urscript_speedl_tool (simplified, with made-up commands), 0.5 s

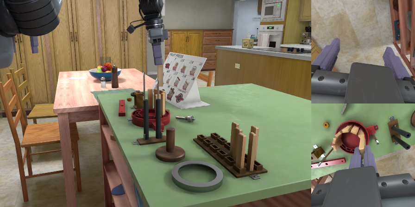R 10 120 1033, 12 99 0, 10 -1 -99, 8. L -545 82 1132, 0 100 0, 98 0 -20, 94. Base. Camera 380, 0 27 96, 100 0 0

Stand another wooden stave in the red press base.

right: speedl(in_tool([-0.079, -0.155, 0.000, 0.09, 0.00, -0.67]), a=5)
right: rq_move(254)
left: speedl(in_tool([0.000, 0.000, 0.000, 0.00, 0.00, 0.00]), a=5)
left: rq_move(0)
set_base([0.000, 0.000, 0.000])
